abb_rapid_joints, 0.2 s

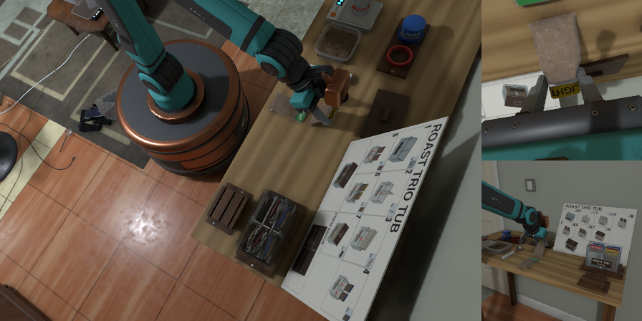R joints -31 -1 117 4 27 -6, 651 372 850, 49 34 -81, -57 82 0, 46. Camera 984 97 1640, -39 1 -92, 45 87 -18
MoveAbsJ [-31.4,-0.9,116.6,4.3,27.2,-6.3], vmax, fine, tool0;
g_MoveTo 46.2;

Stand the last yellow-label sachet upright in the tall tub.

MoveAbsJ [-30.7,-4.2,119.5,7.6,20.8,-9.9], vmax, fine, tool0;
g_MoveTo 45.5;
